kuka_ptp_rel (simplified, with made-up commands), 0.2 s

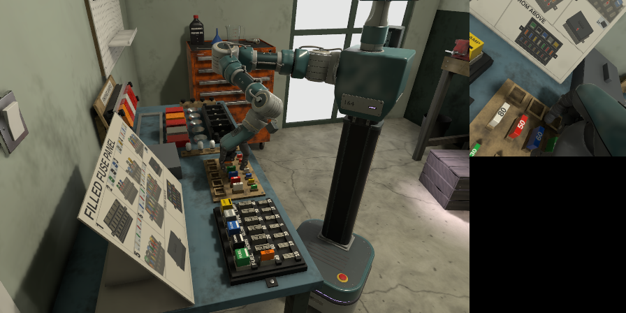R joints 100 59 -111 124 51 -89 110, 492 -236 60, 1 -1 -100, 76 -65 1, 24, tips 15 20 124, 15 73 125, 7 43 74, -10 40 66, -22 39 60. Torso joints 643. Camera 1115 226 556, -70 -51 -51, -59 81 0

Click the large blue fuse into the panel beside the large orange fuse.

PTP_REL {A1 -1.32, A2 -0.18, A3 -0.40, A4 -0.31, A5 -1.36, A6 0.66, A7 0.69}
